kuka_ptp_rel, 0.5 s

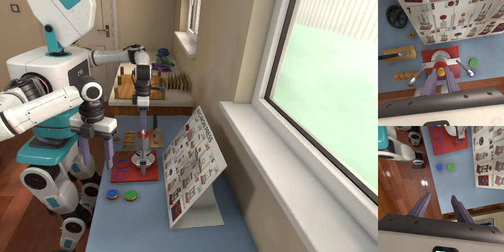R joints 107 84 -86 120 -78 107 -42, 340 -390 268, 0 0 -100, 98 -19 0, 68. L joints 101 0 -92 79 -79 90 88, 431 -69 223, 0 0 -100, 17 -99 0, 26. Torso joints 375. Base. Camera 596 -1013 786, 4 87 -49, 100 1 9

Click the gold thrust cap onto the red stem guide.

R: PTP_REL {A1 -0.04, A2 -0.10, A3 -0.04, A4 -0.15, A5 -0.03, A6 -0.02, A7 -0.06}
L: PTP_REL {A1 -0.98, A2 0.01, A3 -0.77, A4 0.17, A5 -0.78, A6 -0.94, A7 0.02}
L: GRIP(0.2)
